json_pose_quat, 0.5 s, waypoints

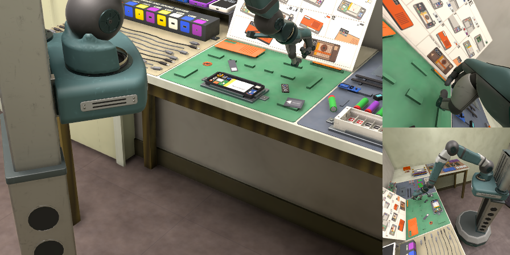R 680 256 55, 31 1 -95, 83 48 28, 5, tips 17 30 106, 19 58 107, 6 43 73. Base. Camera -100 -1131 767, 26 82 -51, 95 -30 0
{"arm": {"position": [0.680, 0.256, 0.055], "rotation": [0.134, 0.503, 0.850, 0.086], "gripper": 0.005, "thumb": [0.017, 0.030, 0.106], "index": [0.019, 0.058, 0.107], "middle": [0.006, 0.043, 0.073]}, "base": [0.000, 0.000, 0.000]}

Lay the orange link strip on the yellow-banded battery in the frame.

{"arm": {"position": [0.803, 0.251, 0.043], "rotation": [0.206, 0.474, 0.853, 0.073], "gripper": 0.001, "thumb": [0.018, 0.034, 0.106], "index": [0.018, 0.060, 0.108], "middle": [0.006, 0.043, 0.075]}}
